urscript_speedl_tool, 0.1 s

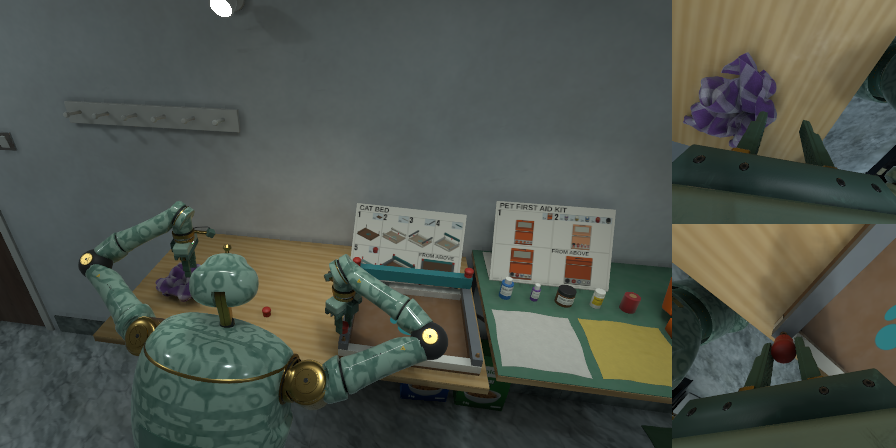R 26 909 935, 0 100 0, 69 0 72, 30. L -492 857 1151, -1 100 -1, 1 -1 -100, 46. Base. Camera 1834, 0 51 86, 100 0 0

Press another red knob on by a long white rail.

speedl(in_tool([-0.003, -0.001, 0.055, 0.00, 0.00, 0.00]), a=5) # right
rq_move(254) # right
speedl(in_tool([0.000, 0.000, 0.000, 0.00, 0.00, 0.00]), a=5) # left
rq_move(148) # left
set_base([0.000, 0.000, 0.00])
